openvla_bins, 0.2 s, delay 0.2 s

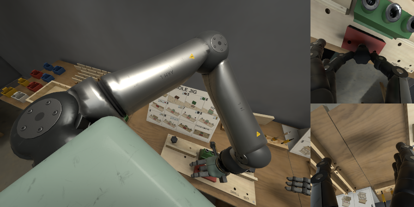R 631 380 475, 0 61 80, -75 -53 40, 126, tips 0 -75 145, 23 74 147, 0 74 147, -23 74 147. L 253 316 558, 1 61 79, 100 3 -3, 29, tips 0 24 145, 23 -78 145, 0 -23 146, -23 -77 145. Base. Head 42 53. Camera 732, 0 -61 -80

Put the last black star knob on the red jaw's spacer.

128 128 128 128 128 128 255 128 128 128 128 128 128 128 128 128 128 128 128 128 128 128 129 169 183 30 128 128 128 128 128 128 128 128 128 128 128 128 128 128 128 128 128
